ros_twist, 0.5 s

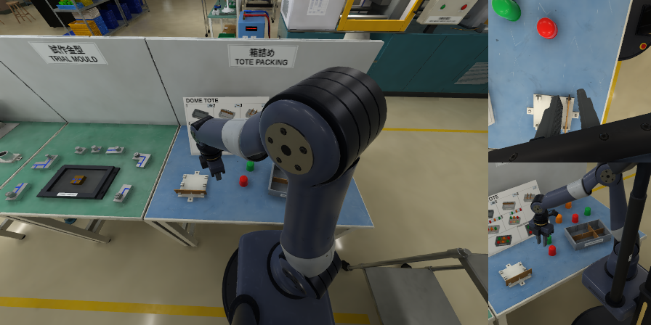R 350 271 177, 0 -1 -100, -92 -39 0, 24. Base. Camera 14 157 713, 59 2 -80, 3 -100 0

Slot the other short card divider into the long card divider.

twist: {linear: {x: -0.013, y: 0.229, z: -0.070}, angular: {x: 0.00, y: 0.00, z: -0.52}}
gripper: {position: 0.024}
cmd_vel: {linear: {x: 0.000, y: 0.000}, angular: {z: 0.000}}
